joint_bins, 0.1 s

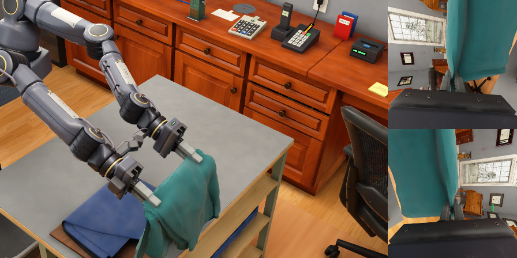R joints -16 91 -57 28 -90 -6 38, 893 -111 267, 93 5 -37, 37 2 93, 7. L joints 4 93 60 31 -147 33 -19, 879 82 266, 93 6 -37, -37 -2 -93, 8. Torso joints 586. Base. Camera 1442 -781 1189, -44 65 -62, 80 59 6

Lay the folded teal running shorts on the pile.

130 129 134 127 140 131 110 10 128 129 121 128 129 126 135 10 128 128 128 128
